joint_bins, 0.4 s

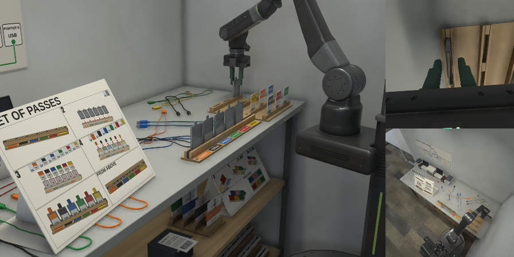R joints -4 41 79 0 61 78, 596 -32 988, 0 0 -100, -96 -28 0, 28. Torso joints 493. Base. Camera -723 1481 1413, 69 -65 -31, -69 -73 0

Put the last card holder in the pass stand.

128 128 128 128 128 128 0 128 128 128 128
